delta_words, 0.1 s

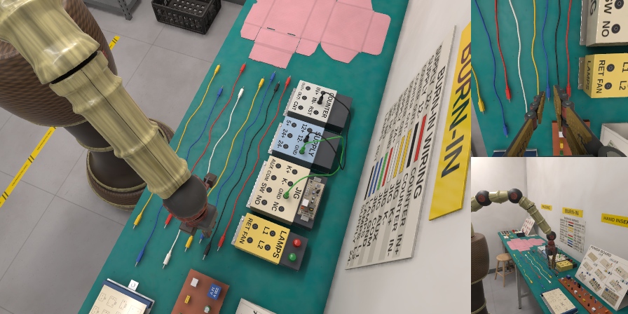R -123 827 149, -2 100 -3, 93 1 -38, 19. Base. Camera 895, -4 92 39, 100 5 0

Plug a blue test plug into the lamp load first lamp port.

R left 1 down 2 near 1 tipaway 0 B500500500
